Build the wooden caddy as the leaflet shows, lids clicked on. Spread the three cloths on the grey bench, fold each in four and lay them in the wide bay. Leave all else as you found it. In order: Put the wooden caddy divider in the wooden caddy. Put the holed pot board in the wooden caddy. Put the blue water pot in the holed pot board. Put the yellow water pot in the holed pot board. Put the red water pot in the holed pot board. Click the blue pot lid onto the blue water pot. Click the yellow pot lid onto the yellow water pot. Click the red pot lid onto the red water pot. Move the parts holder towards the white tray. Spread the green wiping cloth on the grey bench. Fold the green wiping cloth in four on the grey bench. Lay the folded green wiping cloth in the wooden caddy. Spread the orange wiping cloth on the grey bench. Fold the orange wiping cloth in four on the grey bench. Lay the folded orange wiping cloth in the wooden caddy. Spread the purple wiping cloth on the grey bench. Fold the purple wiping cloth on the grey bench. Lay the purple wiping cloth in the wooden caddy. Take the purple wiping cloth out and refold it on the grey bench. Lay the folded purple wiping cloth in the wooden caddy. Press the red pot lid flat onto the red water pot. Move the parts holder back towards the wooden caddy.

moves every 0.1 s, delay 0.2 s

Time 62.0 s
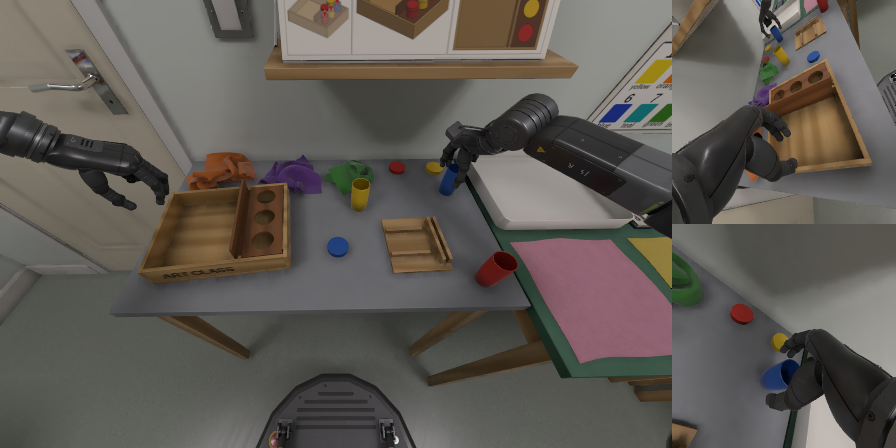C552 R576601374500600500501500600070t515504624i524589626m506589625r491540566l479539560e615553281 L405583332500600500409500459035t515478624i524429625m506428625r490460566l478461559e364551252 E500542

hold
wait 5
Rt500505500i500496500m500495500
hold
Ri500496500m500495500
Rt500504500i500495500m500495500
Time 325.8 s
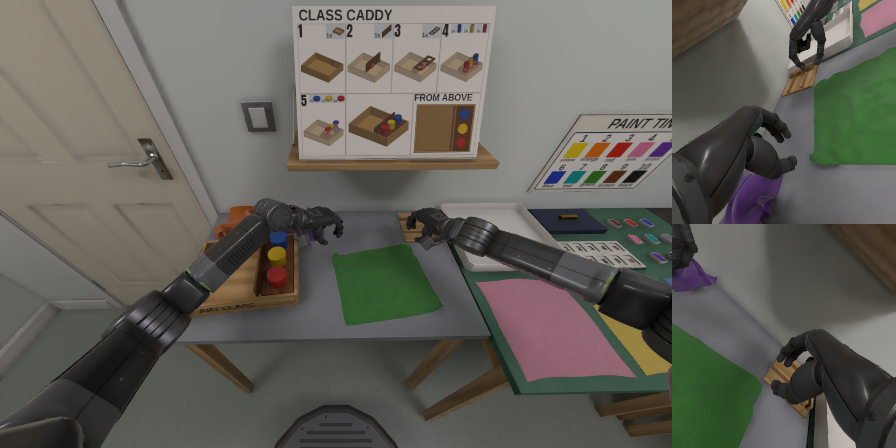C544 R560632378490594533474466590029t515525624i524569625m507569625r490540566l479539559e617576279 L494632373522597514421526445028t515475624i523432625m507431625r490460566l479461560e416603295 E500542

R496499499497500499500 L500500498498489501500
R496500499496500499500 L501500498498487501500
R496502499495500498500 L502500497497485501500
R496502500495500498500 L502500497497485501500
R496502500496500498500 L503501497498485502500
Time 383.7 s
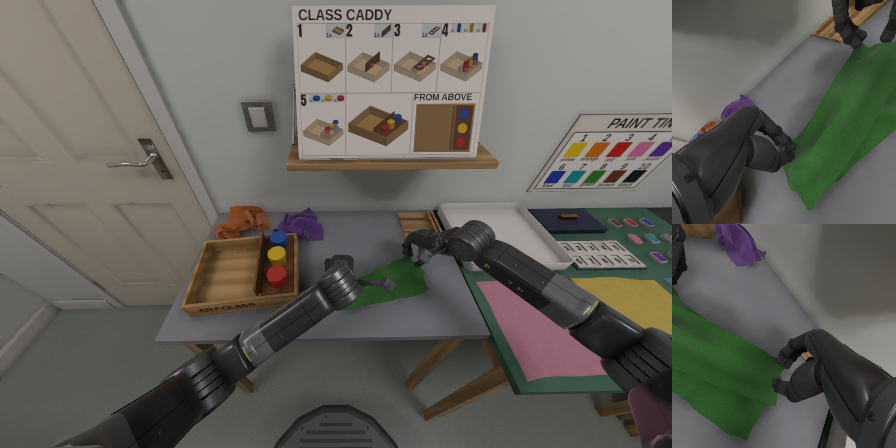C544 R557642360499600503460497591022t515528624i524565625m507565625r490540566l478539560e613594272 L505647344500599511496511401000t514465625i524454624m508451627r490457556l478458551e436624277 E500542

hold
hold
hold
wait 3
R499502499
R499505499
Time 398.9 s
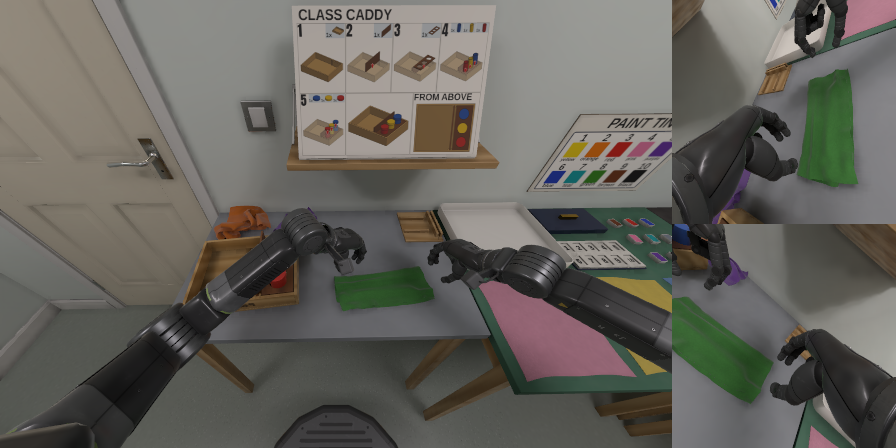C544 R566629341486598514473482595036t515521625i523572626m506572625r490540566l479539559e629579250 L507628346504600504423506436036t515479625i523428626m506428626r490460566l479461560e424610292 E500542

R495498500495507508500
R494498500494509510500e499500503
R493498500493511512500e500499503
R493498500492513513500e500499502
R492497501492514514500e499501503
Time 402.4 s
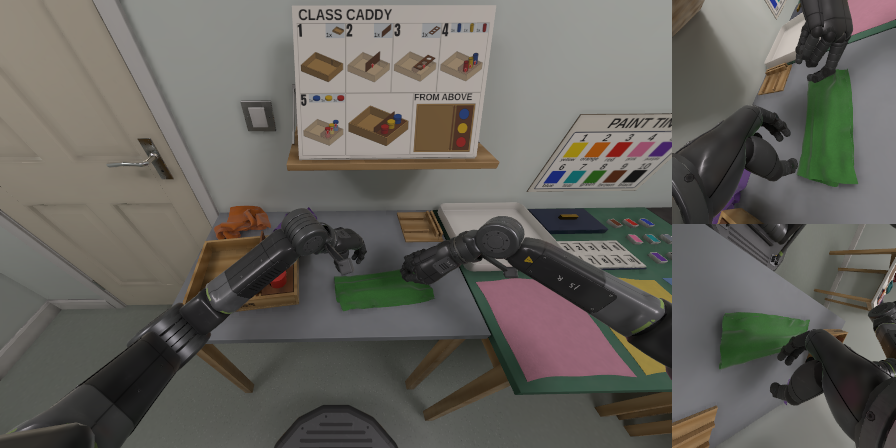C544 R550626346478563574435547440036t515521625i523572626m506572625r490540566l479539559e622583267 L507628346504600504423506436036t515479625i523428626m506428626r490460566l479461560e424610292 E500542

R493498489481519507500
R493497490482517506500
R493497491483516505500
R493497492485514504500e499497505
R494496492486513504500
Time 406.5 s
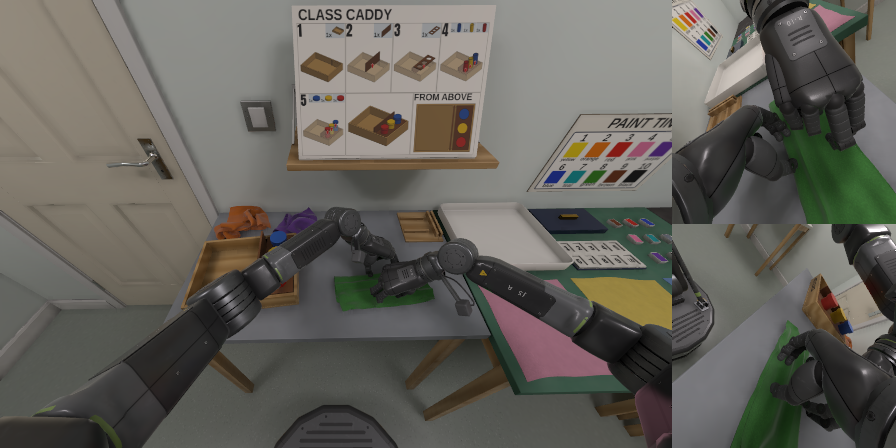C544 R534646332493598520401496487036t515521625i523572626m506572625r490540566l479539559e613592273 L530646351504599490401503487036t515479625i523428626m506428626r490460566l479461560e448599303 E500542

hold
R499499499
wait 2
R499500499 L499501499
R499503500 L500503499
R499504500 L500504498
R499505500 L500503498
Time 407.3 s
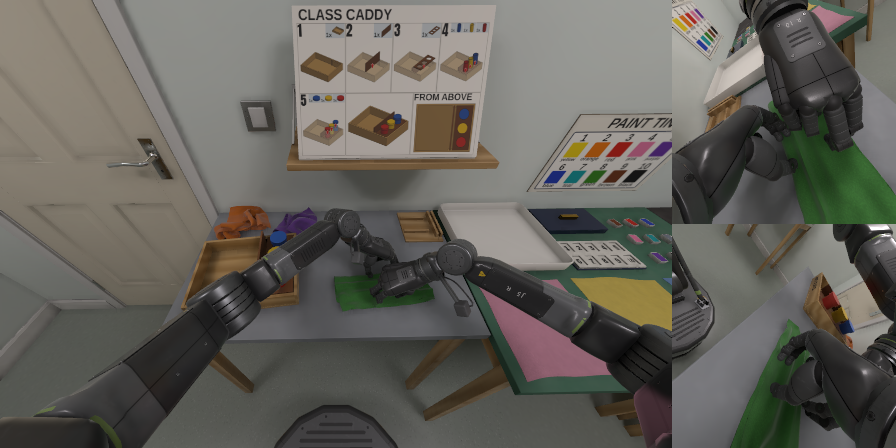C544 R534647332494598521401497487036t515521625i523572626m506572625r490540566l479539559e613593273 L530647351504599490401503487036t515479625i523428626m506428626r490460566l479461560e448599302 E500542

R499505500 L499504498
R499505500 L499504499
L499505499
R500504500t501501499 L499504499
R500503500 Lt501500500
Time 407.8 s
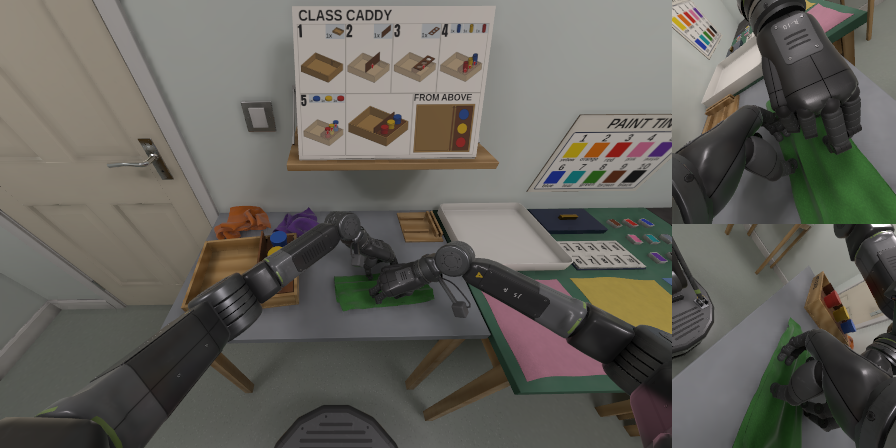C544 R534649333494598521401496487036t514521625i523571625m506572625r490540566l479539559e612594274 L531649351504599490401503487036t514479625i523428626m506428626r490460566l479461560e449600302 E500542

Ri501502500 L499503500
Lt502499499
R500502500t501501500 L499502499
hold
Rt501505500i500499501m500498500r500500499
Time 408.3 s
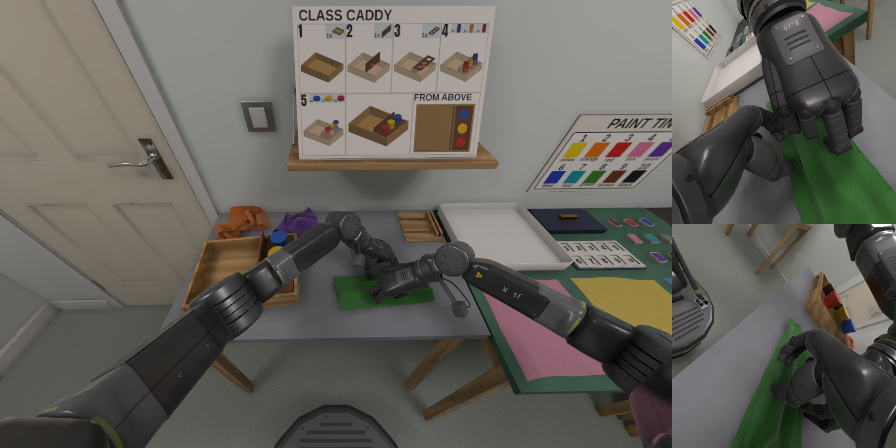C544 R534649333493598521401496487036t515521624i524571625m506572625r490540566l479539559e612594274 L531649351504599490401503487036t515479624i523428626m506428625r490460566l479461560e449600302 E500542

Rt501509499i499496500m500496499r500500497l500500497
Rm500496499
Rt500504499m500497499r500500497 Lt501500501
Rt499500500m500499500r500500497l501501498 Lm501500500
Rt499498501 Lt500500501
Rt500497501m500500501r500501499l500501499
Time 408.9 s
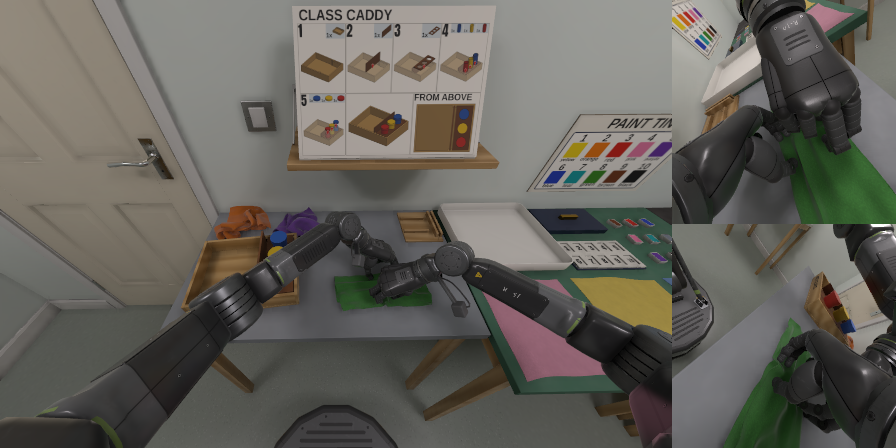C544 R534649333493598521401496487024t516529623i523569625m506568624r490540562l479539556e612594274 L531649351504599490401503487036t515478624i523428626m506428625r490460566l479461560e449600302 E500542

hold
Ri501499500r500501501l500500501 Lm499500500
Rr500500502l500499502
L499503499500500500500
Rt500498500r500500502l500499502 L499503499500500501500
R501503499 L499503499500500502500
L498502499
L498502499500500501500
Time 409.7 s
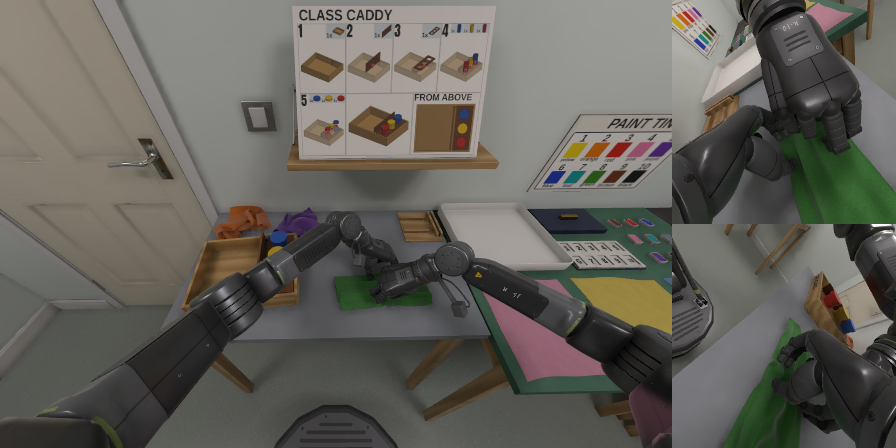C544 R534649333493598521401496487026t515527624i524568625m506568625r491541563l479539557e612594274 L531649351504599490401502487036t515478625i523428626m506428625r490460566l479461560e449600302 E500542

Rt500499501r500500501
hold
Rl500500501 Lm501499500
Lt500501499
R501502499 L498503499
hold
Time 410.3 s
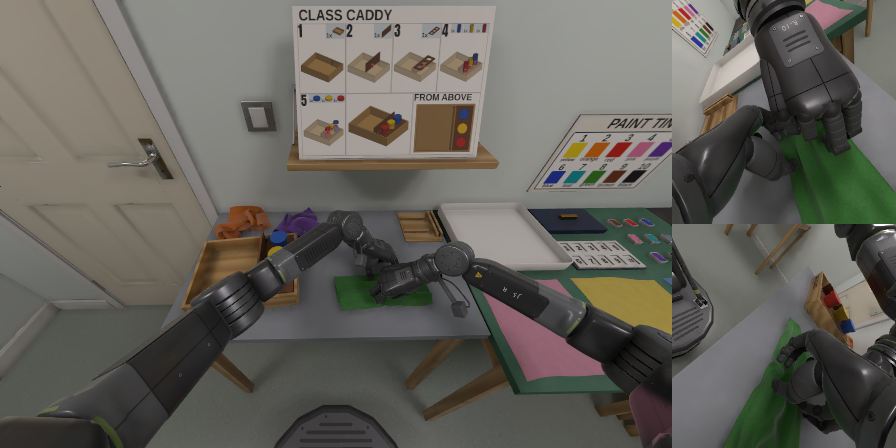C544 R534649333493598521401496487026t515527624i524568625m506568625r491541565l478539558e612594274 L531649351502599490401501487036t515478625i523428626m506428625r490460566l479461560e450599303 E500542

hold
Lt500502501i500501500
Rt500503499i500498500m500498499 Lt500497501i500506500m499504501
Rt501507498i499496500m500496499r499500497l501501498
Rt501508498i499495500m500496499 Lt500495500i500506499m500504500
R501503500r500500497l501501497 Lt500495500i500506500m500505500
Rt500504500i500497500m500498500r500500497 Lt500495500m500505500
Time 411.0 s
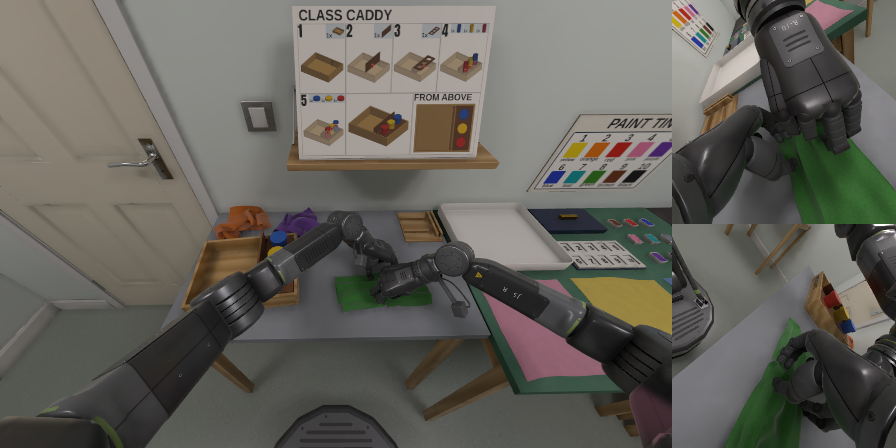C544 R534649333493598521401496487022t515530623i523567625m506566624r490541564l479539558e612594274 L531649351502599490401501487031t515478625i523432626m506431625r490460566l479461560e449599303 E500542

Ri500497500m500497500l500500498 L498502500t500495500i500505500m500504500
Rt500502500r500500497l500500498 Lt500495500i500506500m500504500
R501502499t500503499i500497499m500497499l500500498 Lt500494500i500506500m500504501
Rt500503499i500497499r500501497l500501498 Lt500494500i500506500m500504501
Rm500498500l500501498 Lt500494499i500507499m500505500
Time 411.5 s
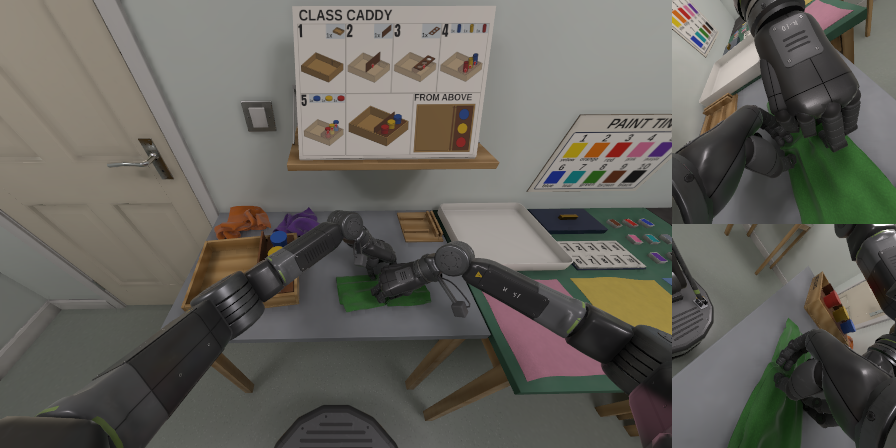C544 R534649333493598521401496487009t516537622i523561624m506561624r490541559l479540554e612594274 L531649351502599490401501487017t515471625i524441626m506438625r490460566l479461560e450599303 E500542

R500502500 Lt500494500i500507500m500505500
Rr500501499l500501499 Lt500494500i500506499m500505500
Rt500501500m500499500 Lt500494500i500505499m500505500
Ri501499501r500501499 Lt500492499m500505500
R501503500 Lt500497499i499504499m500506500
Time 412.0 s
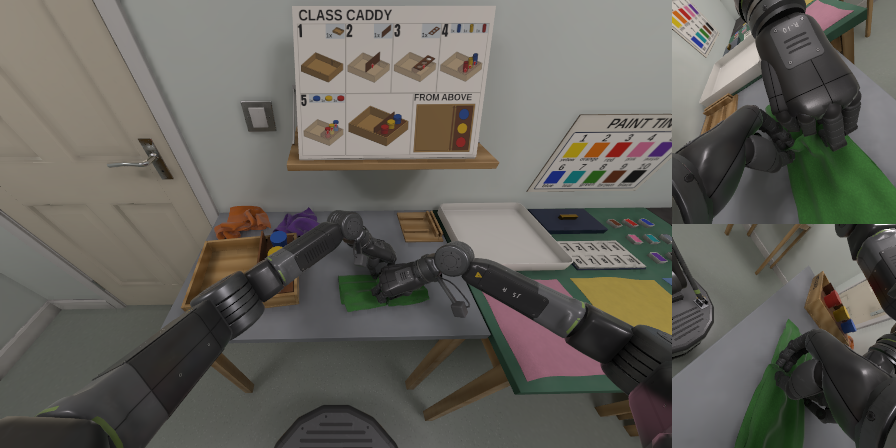C544 R534649333493598521401496487005t516539622i522558623m506559624r490542556l478542551e612594274 L531649351502599490401501487003t515466625i524450626m506445626r490460566l479461560e450599303 E500542

Rt500502500m500499500 Lm500506499
R501503499i500499500 Lt500490498i498503499m500503498
Rt500502500i500499500m500498500 Lt501485496i498504498m499503497r500500498l500500498
Rt500502500i500498500 Lt501482495i498506498m499505497r500500497l501500497
Rt500503499 Lr500500497
Rm500498499 Lr500500497l501500497
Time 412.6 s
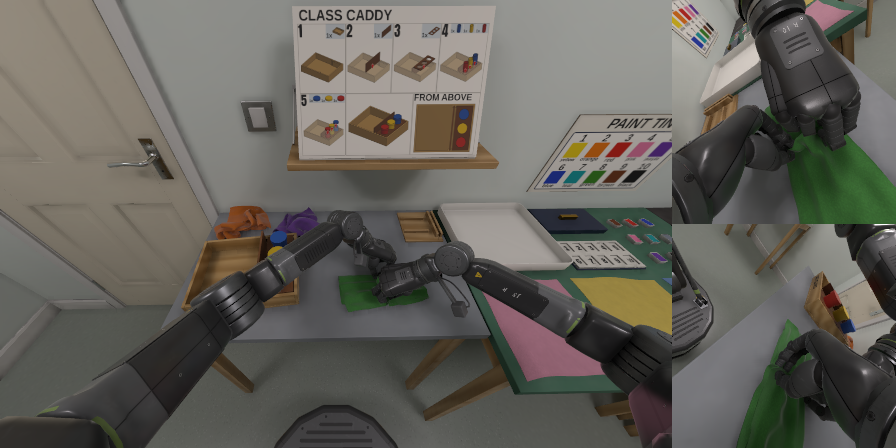C544 R534649333493598521401496487003t516540622i523557624m506558624r490543556l478542551e612594274 L531649351502599490401501487001t515465626i524451625m507448626r490460566l479461560e450599303 E500542

Ri500498500 L498502500r500500497
R501503499 Lr500500497l500500498
Lr500500497l500500498
Rm500499500 Ll500500498
Lr500499497l500499498
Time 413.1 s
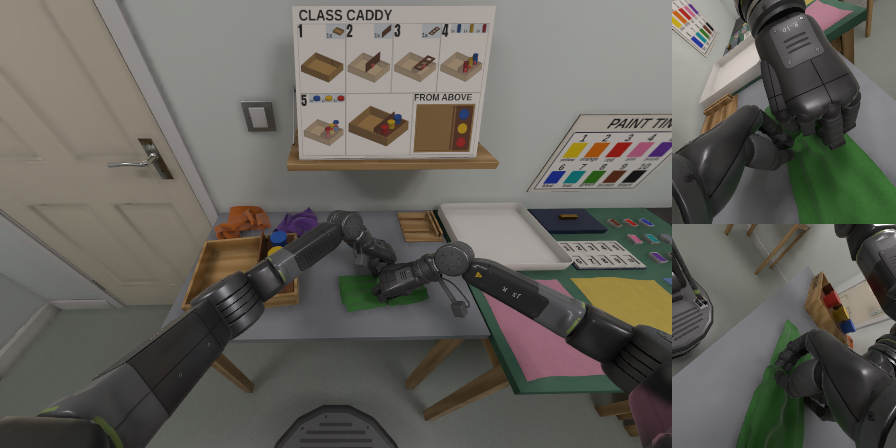C544 R534649333493598521401496487001t516540622i523556624m506556623r490543556l478542551e612594274 L531649351502599490401501487000t515464626i525450626m506448626r490460561l479461555e450599303 E500542

hold
R501502499t500504499 Ll500499499
R501503499 L498503500r499499499l500499499
hold
Rm500498499 Lr500499499l500499499
Ri500498500 L498502500r500498499
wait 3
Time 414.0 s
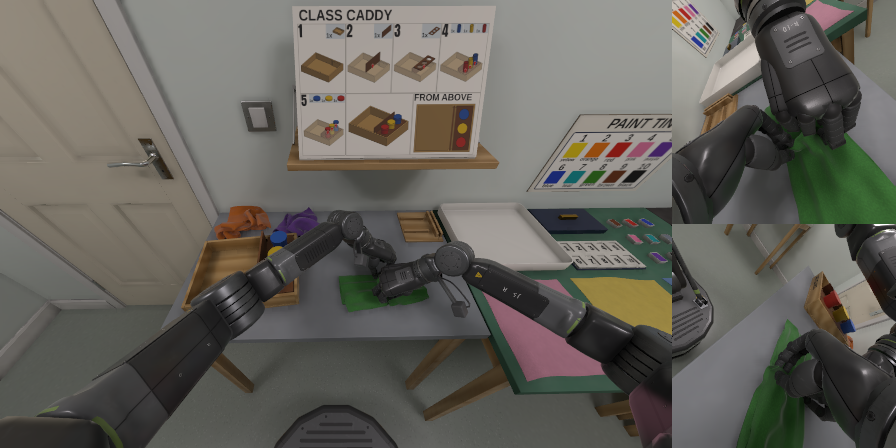C544 R534649333493598521401496487001t516540623i523556624m506556624r490543556l478542551e612594274 L531649351502599490401501487000t515464626i525450626m506448626r490457556l478459551e450599303 E500542

R501503499t500505499i500498499
Rm500498500
hold
Ri499497499
hold
Rm500498499
R501501499 L498501499
R501498499 L498498499
R500495500 L498495500e495495504
R500492500 L498492500501500500500e493492506
R499489499 L498489499e493493505
R499487498501500500500 L499488498502500500500
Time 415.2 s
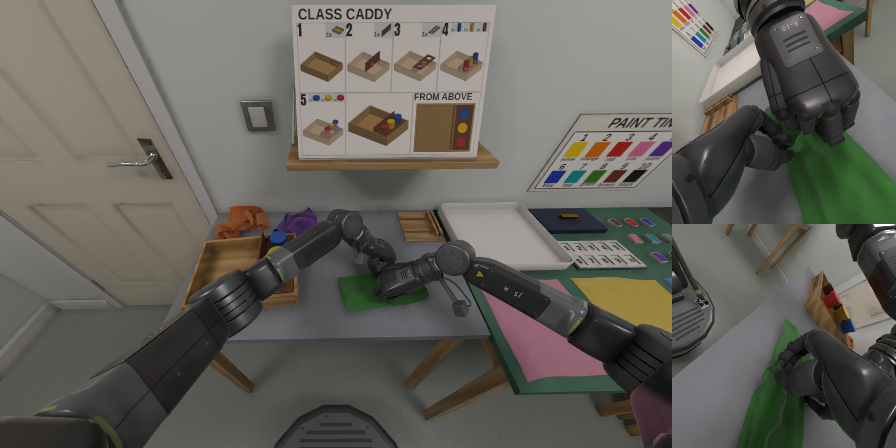C544 R534648333494598521401497487001t516540623i523556624m506555624r490543556l478542551e612593273 L530648351502599490401500487000t515464626i525450626m506448626r490457556l478459551e449598303 E500542

R499487499t500505498 L499487499
R499487500501500499500 L499487499
R499487500501500499500 L499487499501500499500
R499488499 L499488499
R499489499 L499488499501500500500
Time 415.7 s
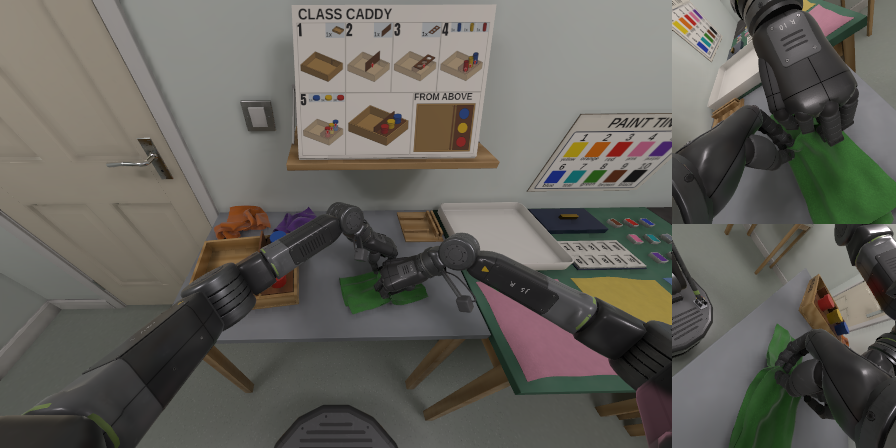C544 R534642333494597522401497487000t516540623i523556624m506555624r490543556l478542551e614591274 L530642351502600492401501487000t515464626i525450626m506448626r490457556l478459551e446596305 E500542

R499489499501500500500 L499489499501500500500
R499490499 L499490499501500500500
R499491499 L499491499501500500500
R499494499 L499494499
L499497499
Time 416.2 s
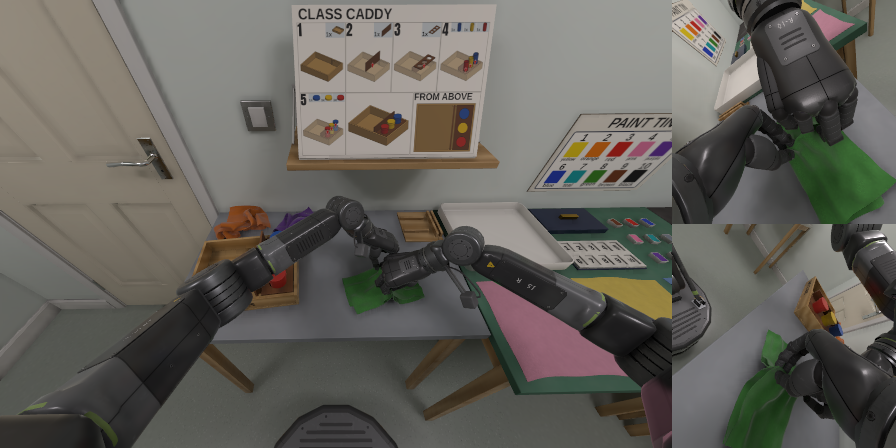C544 R534637333495597523401498487000t516540623i523556624m506555624r490543556l478542551e615589274 L530637351502600494401501487000t515464626i525450626m506448626r490457556l478459551e444595306 E500542

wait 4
R499498499 L500498499
R499494499501500500500 L500494499501500500500
R499489499 L499489499
R499485499501500500500 L499485499501500500500
R499483498501500500500 L499484499501500500500
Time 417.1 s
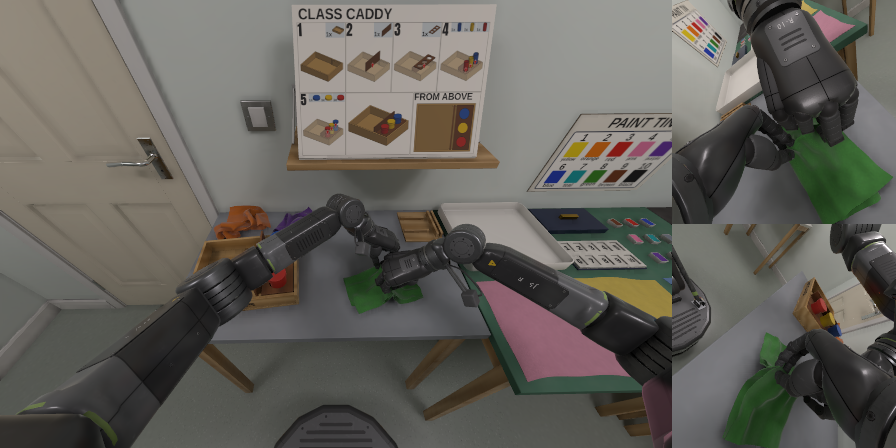C544 R534635333495597523401498487000t516540623i523556624m506555624r490543556l478542551e615589274 L531635351502600495401501487000t515464626i525450626m506448626r490457556l478459551e444594306 E500542

R499482499502500500500 L500482499502500500500
R499481498 L499480499
R499479498502500500500 L499478499502500500500
R499478498502500501500 L499478499
R499477498502500501500 L500477499502500500500
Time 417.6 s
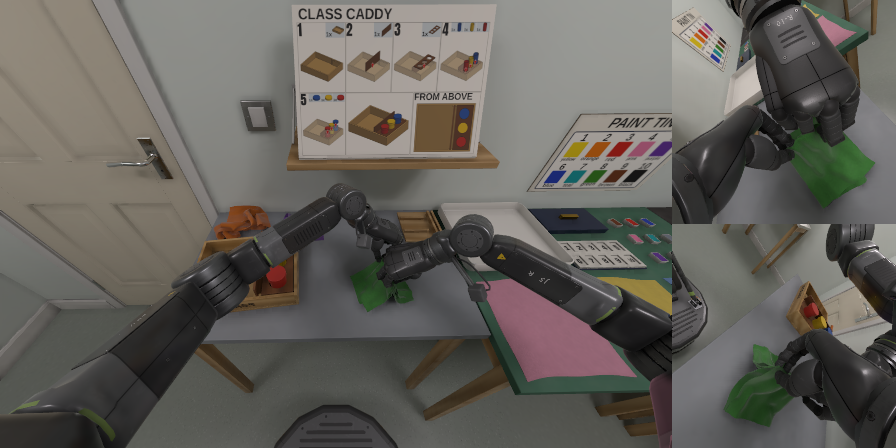C544 R534628333494597525401498487000t516540623i523556624m506555624r490543556l478542551e616586274 L531628351502600497401501487000t515464626i525450626m506448626r490457556l478459551e443591308 E500542

R498477498 L499477499502500500500
R496476498501500500500 L497476498
R494476497501500500500 L495476497
R493476496 L494476496
R492477495 L493476496e493488504
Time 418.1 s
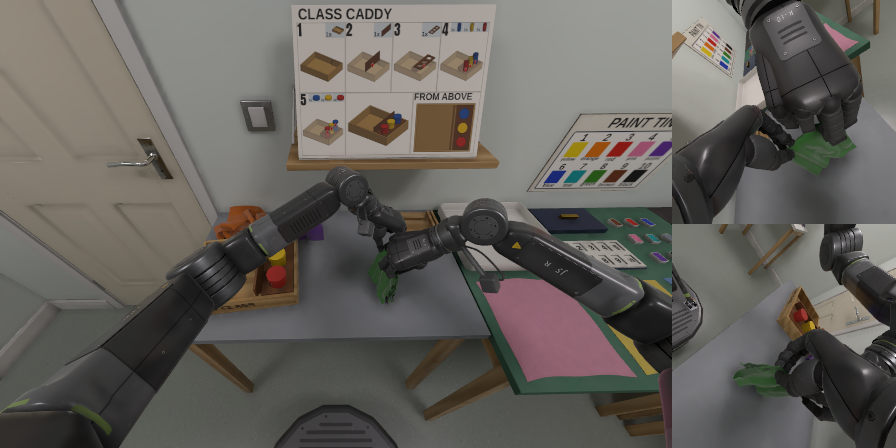C544 R534616332494596528401497487000t516540623i523556624m506555624r490543556l478542551e617582275 L530616351502600500401502487000t515464626i525450626m506448626r490457556l478459551e442586310 E500542

R492477495 L493477495
R492477495 L493477495
R492477495 L493478495
R493478495 L493478496
R493480496 L493480496
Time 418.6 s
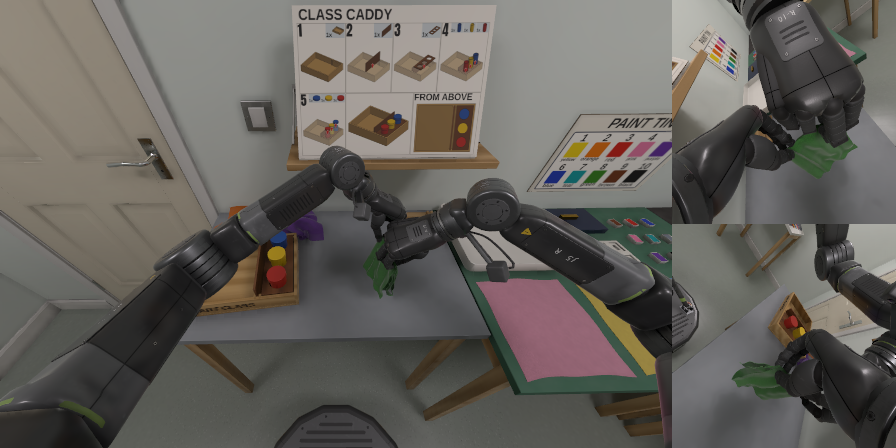C544 R531605330493596529401497487000t516540623i523556624m506555624r490543556l478542551e616579279 L528605349502600500401502487000t515464626i525450626m506448626r490457556l478459551e439581312 E500542

R493481496 L494481496
R493483496 L494483496
R494483496 L495483496
R495485497 L495485497
R496488497 L496488497
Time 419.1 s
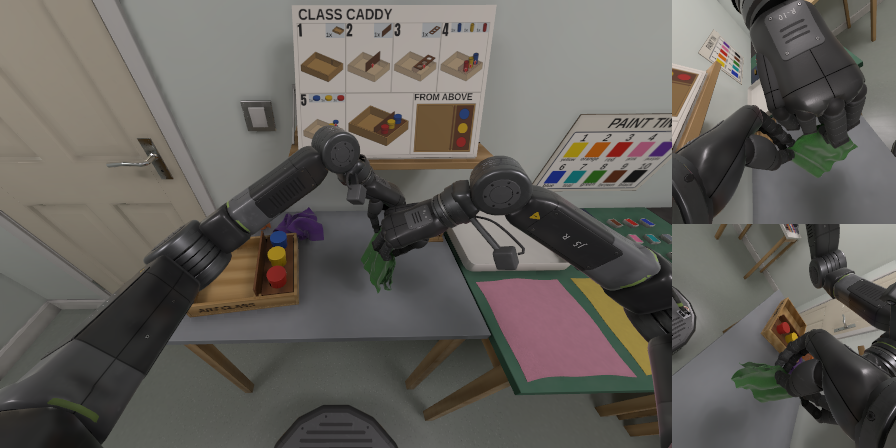C544 R527594328493596529401497486000t516540623i523556624m506555624r490543556l478542551e614575283 L525594347502600500401502487000t515464626i525450626m506448626r490457556l478459551e437577313 E500542

R497493498 L497493498
hold
hold
hold
L499498499
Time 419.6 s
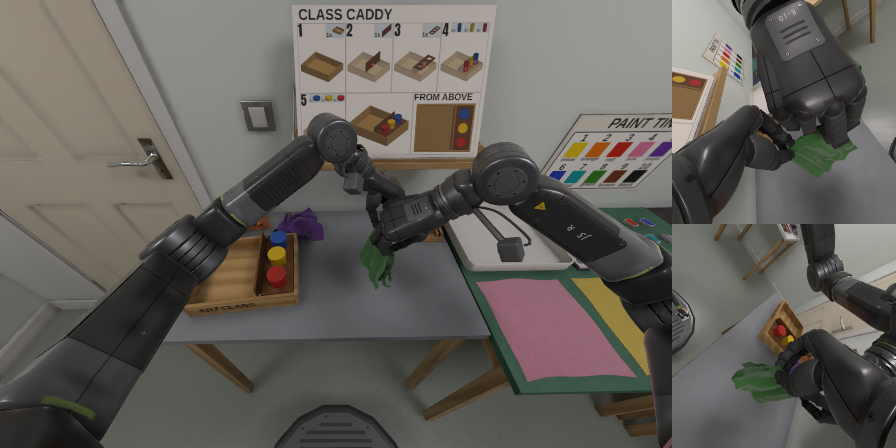C544 R526590328493596529401497487000t516540623i523556624m506555624r490543556l478542551e613574285 L523590346502600500401502487000t515464626i525450626m506448626r490457556l478459551e436575314 E500542

hold
hold
hold
hold
hold
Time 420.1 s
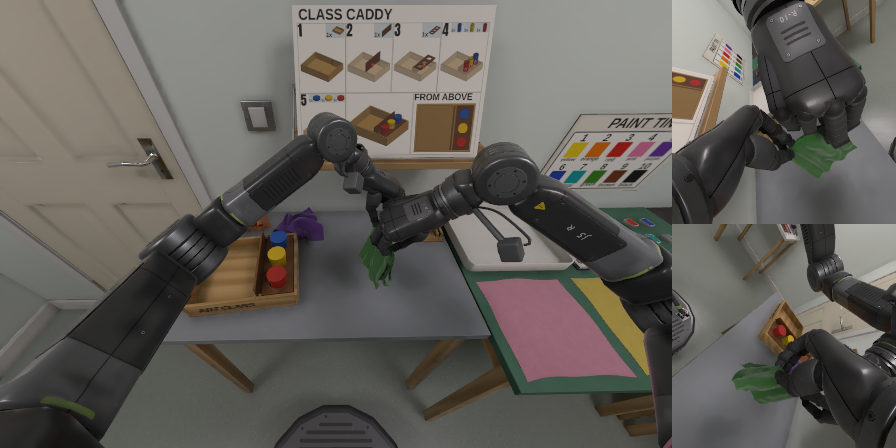C544 R526590328493596529401497487000t516540623i523556624m506555624r490543556l478542551e613574285 L523590347502600500401502487000t515464626i525450626m506448626r490457556l478459551e436575314 E500542

hold
hold
hold
hold
hold
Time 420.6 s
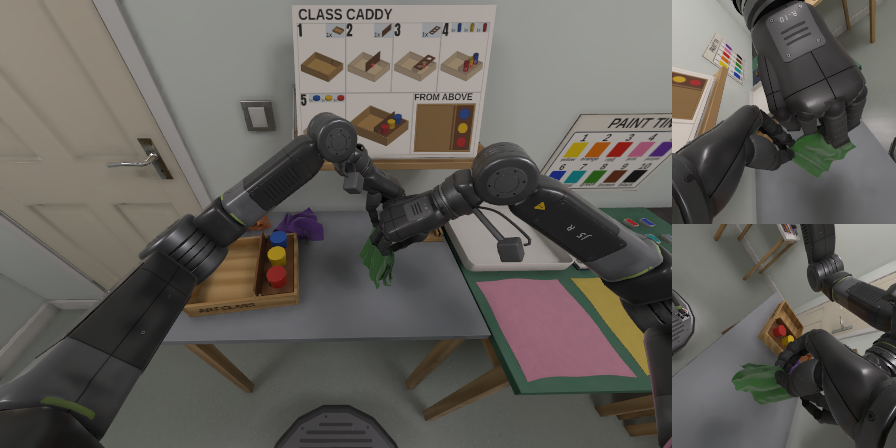C544 R526590328493596529401497487000t516540623i523556624m506555624r490543556l478542551e613574285 L523590347502600500401502487000t515464626i525450626m506448626r490457556l478459551e436575314 E500542

hold
B500506500
B500518500
B500532500
B500546500
B500556500
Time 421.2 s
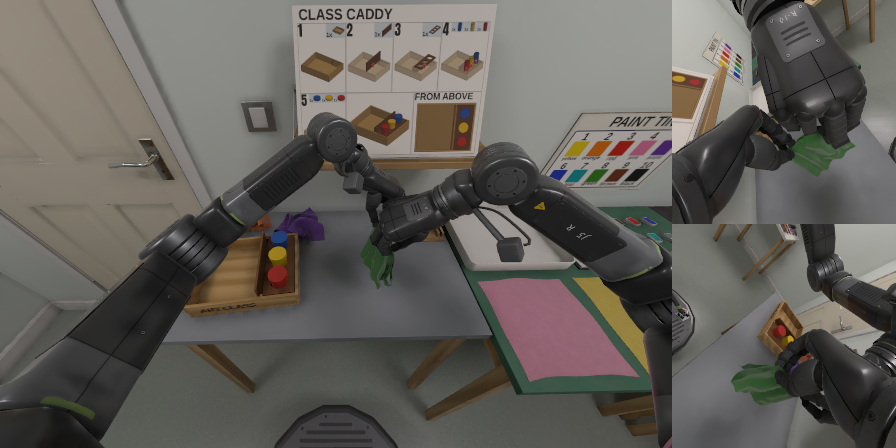C544 R525590328493596529401497487000t516540623i523556624m506555624r490543556l478542551e611574285 L523590346501600500401501487000t515464626i525450626m506448626r490457556l478459551e434575314 E500542

B500562500
B500562500
L504499498501500500500 B500560500
B500552500
B500542500
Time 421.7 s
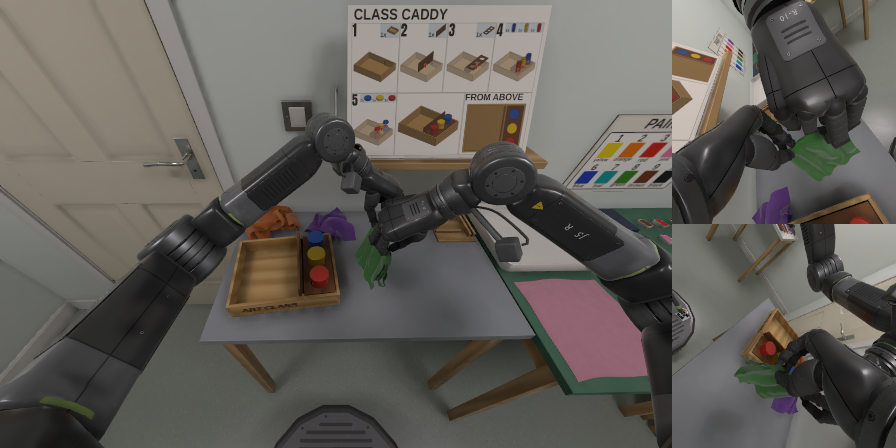C544 R525590328494596529401498487000t516540623i523556624m506555624r490543556l478542551e614574285 L523590347502600500401502487000t515464626i525450626m506448626r490457556l478459551e437575313 E500542

B500529500
B500514500
hold
hold
hold
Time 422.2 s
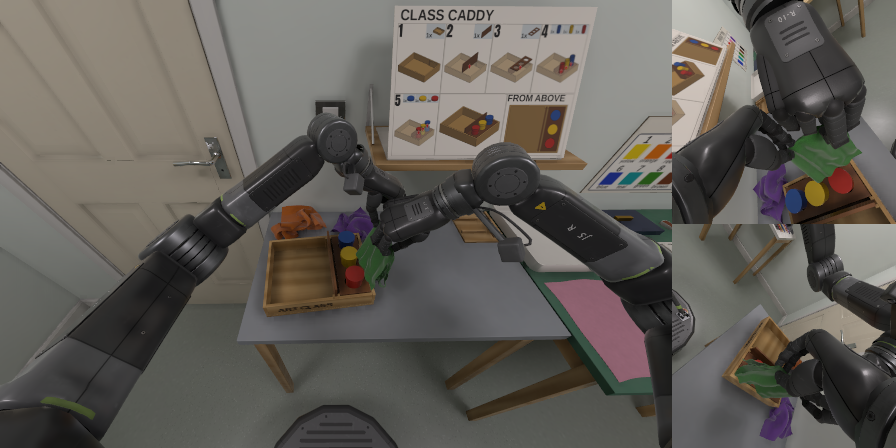C544 R526590328494596529401498487000t516540623i523556624m506555624r490543556l478542551e615574285 L524590346503600501401503487000t515464626i525450626m506448626r490457556l478459551e438575313 E500542

hold
hold
hold
hold
hold
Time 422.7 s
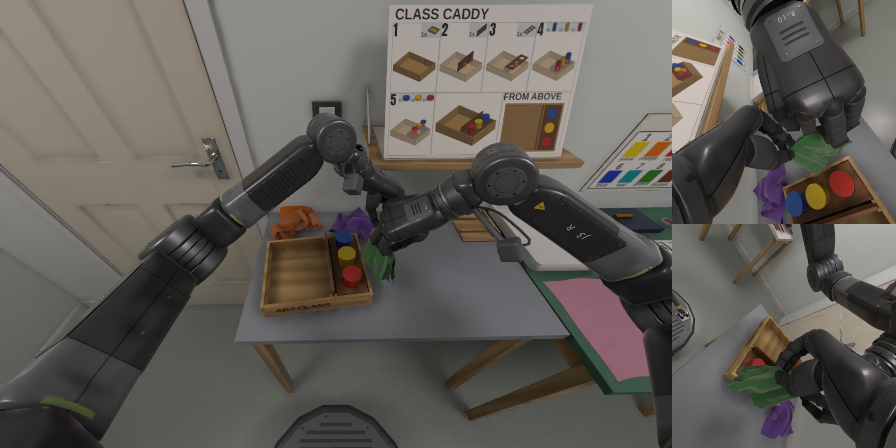C544 R525590328493596529401497487000t516540623i523556624m506555624r490543556l478542551e613574285 L523590346502600501401502487000t515464626i525450626m506448626r490457556l478459551e435575313 E500542

L500499499
hold
hold
hold
hold
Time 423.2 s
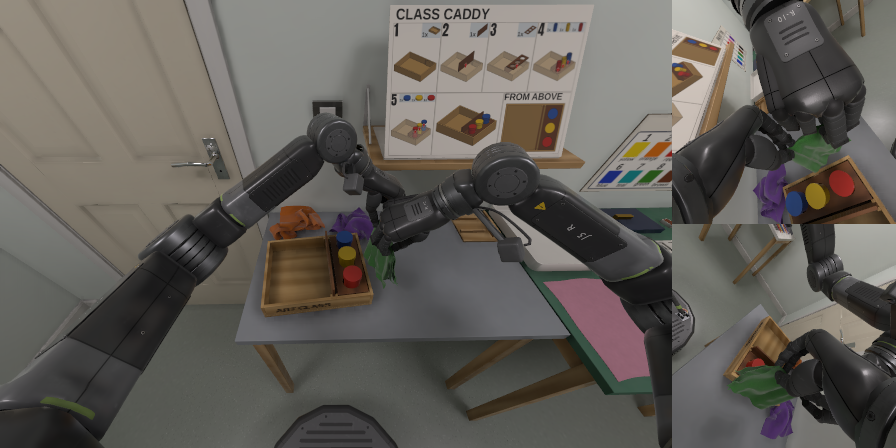C544 R526590328493596529401497487000t516540623i523556624m506555624r490543556l478542551e613574285 L523590347502600501401502487000t515464626i525450626m506448626r490457556l478459551e436575313 E500542

hold
hold
hold
hold
hold
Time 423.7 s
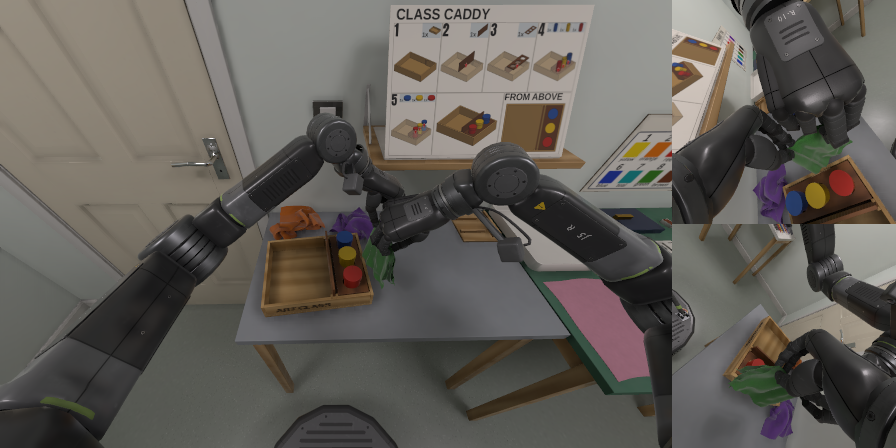C544 R526590328493596529401497487000t516540623i523556624m506555624r490543556l478542551e613574285 L523590347502600501401502487000t515464626i525450626m506448626r490457556l478459551e436575313 E500542

hold
hold
hold
hold
R496502500 L496502499
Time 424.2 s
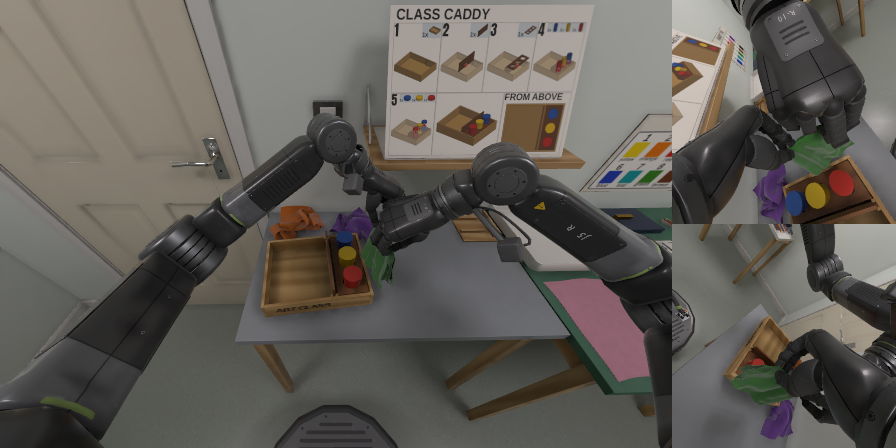C544 R526590328493596529401497487000t516540623i523556624m506555624r490543556l478542551e613574285 L523590347502600501401502487000t515464626i525450626m506448626r490457556l478459551e436575313 E500542

R493506501 L493505500
R490508501 L491508502
R489509502500501500500 L490510502
R488509502 L488510502499501500500
R487510502 L486510502
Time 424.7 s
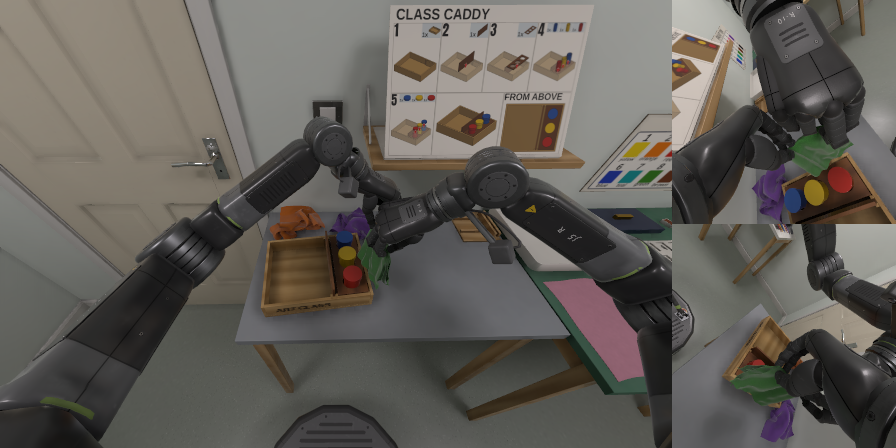C544 R524592328493596529401497487000t516540623i523556624m506555624r490543556l478542551e612575286 L522591347502600501401502487000t515464626i525450626m506448626r490457556l478459551e434576313 E500542

R485510501 L484509502
R483510501 L483510501
R482510501 L482510501
R481510502 L481510502
R481510502 L481510502
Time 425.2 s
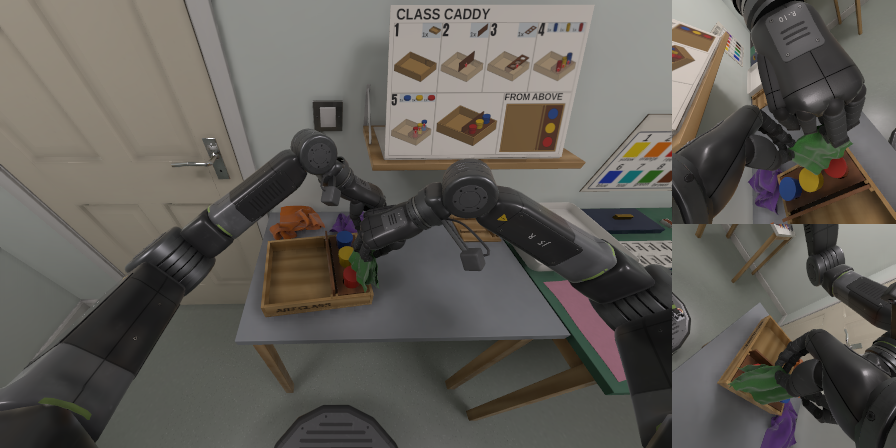C544 R518597330494596528401497487000t516540623i523556624m506555624r490543556l478542551e608578289 L515597348502600500401502488000t515464626i525450626m506448626r490457556l478459551e429580311 E500542

R480510503 L480510503
R479509503 L480510504500500501500
R479509504501500501500 L479509505
R479508505 L479508505
R480509505500500502500 L479509505500500501500
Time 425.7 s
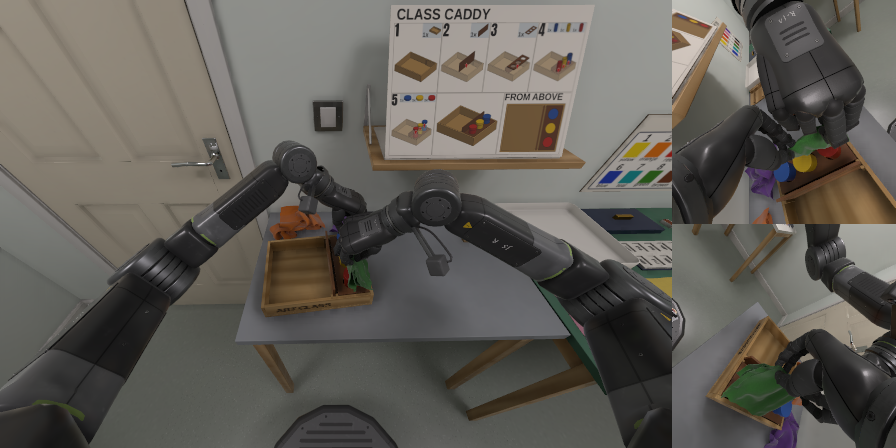C544 R507603332494596528401497487000t516540623i523556624m506555624r490543556l478542551e600582294 L505603350502600500401502488000t515464626i525450626m506448626r490457556l478459551e422584308 E500542

R480509505 L480509504
R481509505 L480509504500500501500
R481509504500500502500 L481509504500500501500
R482510503 L482510504500500502500
R483510502500500502500 L484510503500500502500
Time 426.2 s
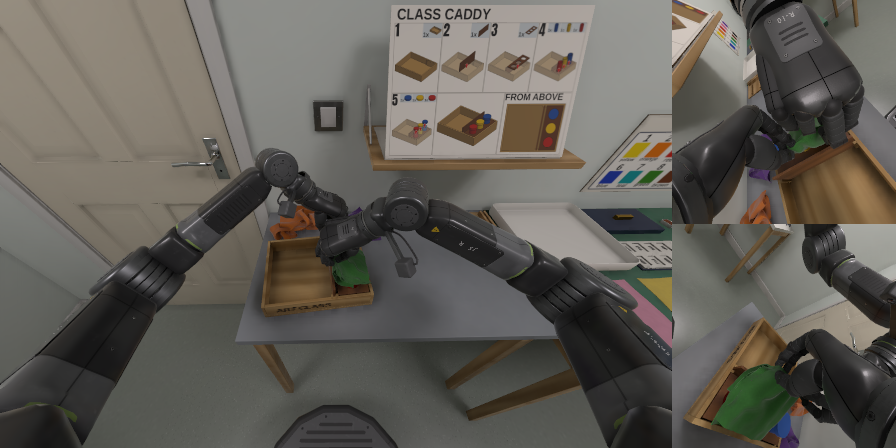C544 R497609335492596528401495487000t516540623i523556624m506555624r490543556l478542551e592585298 L495609353500600500401500488000t515464626i525450626m506448626r490457556l478459551e416586305 E500542

R484509503 L484510503500500502500
R485509503500500502500 L484509502
R485508502 L485508502500500502500
R487508502 L486507502
R488507502501500501500 L489507502
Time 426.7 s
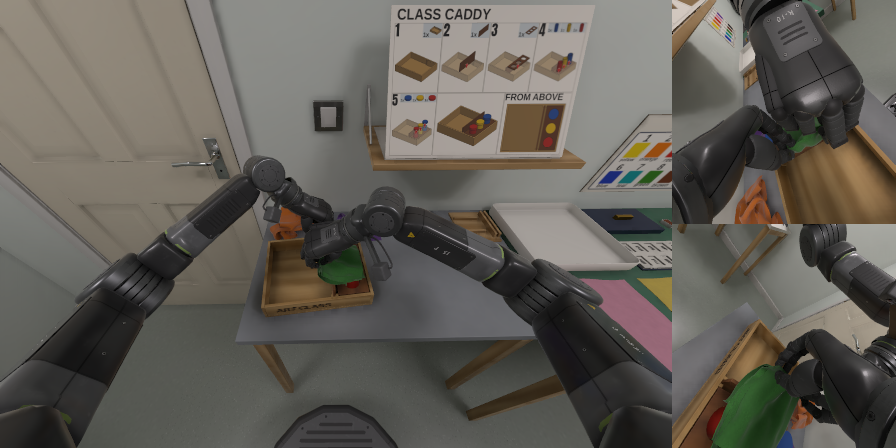C544 R488614337489595528401492487000t516540623i523556624m506555624r490543556l478542551e585589300 L486614356498600500401498488000t515464626i525450626m506448626r490457556l478459551e411587303 E500542

R490506502501500502500 L490506501500500501500
R491505500 L491505501
R495502500 L495502500500500501500
hold
L501499499
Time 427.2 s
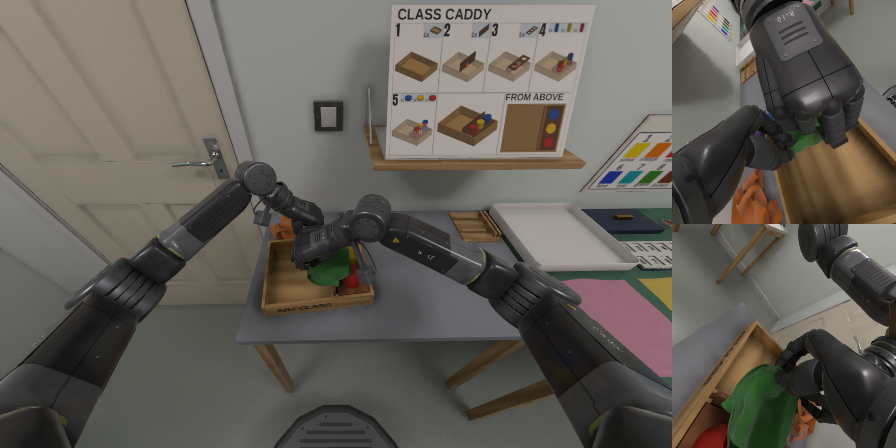C544 R482618338486595528401490487000t516540623i523556624m506555624r490543556l478542551e581592301 L480618357495600500401495488000t515464626i525450626m506448626r490457556l478459551e409588301 E500542

R501499499
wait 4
R501499498 L501498499
hold
R501499499
R501499499499500500500
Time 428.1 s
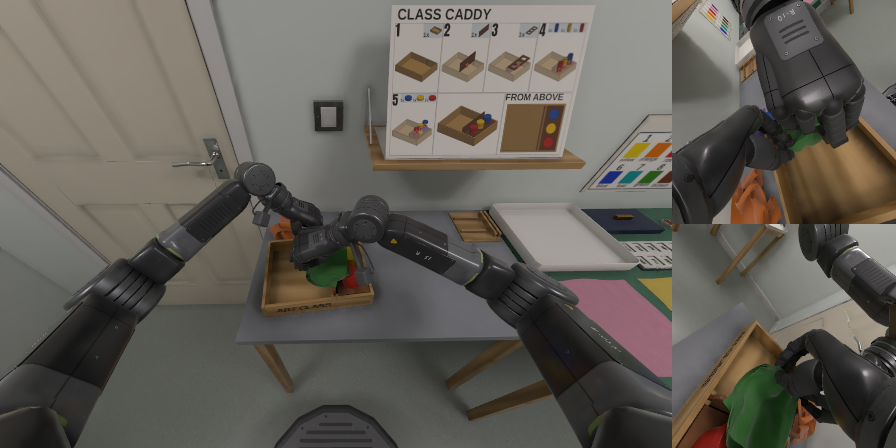C544 R482618339486595528401490487000t516540623i523556624m506555624r490543556l478542551e580592301 L479619357495600500401495488000t515464626i525450626m506448626r490457556l478459551e409588301 E500542

hold
hold
hold
R498501499 L498502498
R495504499500500501500 L496504498500500501500
R493507499 L494507499
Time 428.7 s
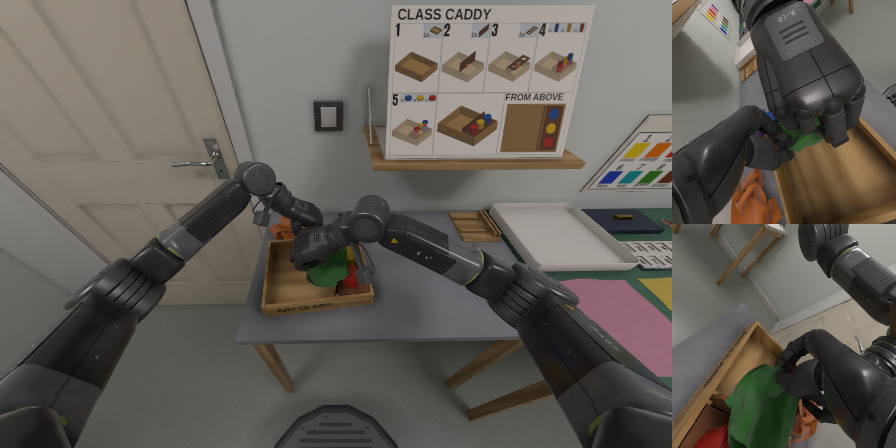C544 R482619338486595527401490487000t516540623i523556624m506555624r490543556l478542551e581592301 L479618357495600500401495488000t515464626i525450626m506448626r490457556l478459551e409588301 E500542

R493508499500500501500 L493508499500500501500
R492509499500500502500 L492509499499500501500
R491510499 L491510499499500502500
R491511499500501502500 L490511499
R490511499e494504499 L490511499500500502500
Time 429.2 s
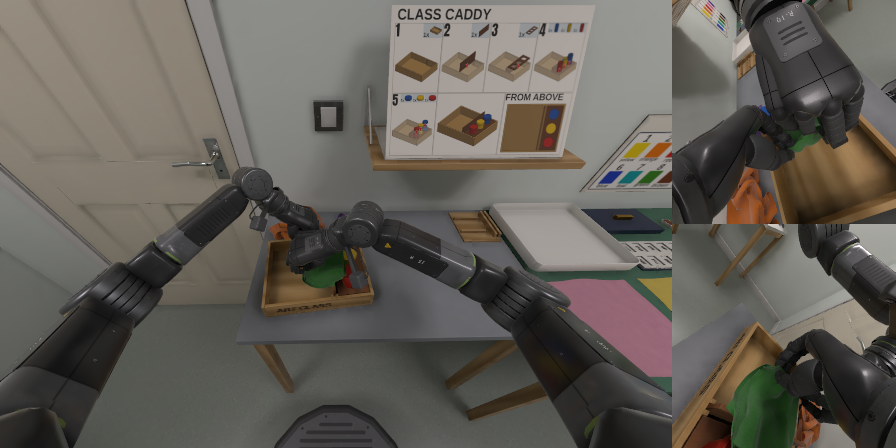C544 R478622338485595527402488487000t516540623i523556624m506555624r490543556l478542551e578595300 L476622357494600499401494488000t515464626i525450626m506448626r490457556l478459551e407589300 E500542

R490512499500500502500 L490511499
R489512499 L490512499500500502500
R490513499500500502500 L489513499500500502500
R489511499500500502500 L490512499500500502500
R490512499500500502500 L489512499500499502500
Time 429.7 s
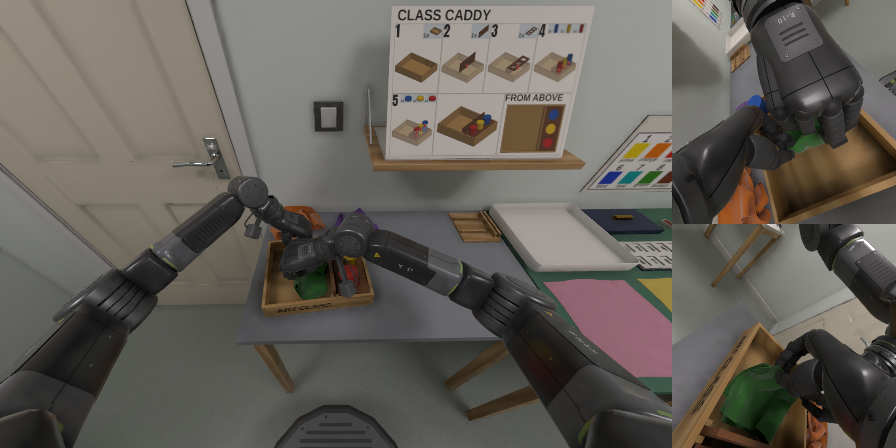C544 R473629339482595527402485488000t516540623i523556624m506555624r490543556l478542551e574598299 L471629357491600498401490488000t515464626i525450626m506448626r490457556l478459551e405591298 E500542

R490512498500500502500 L490512499500500502500
R491513498 L490512498500500502500
R491512498500500502500 L491512498500500502500
R491511498 L492511498500500502500
R492510497 L492511498500500502500
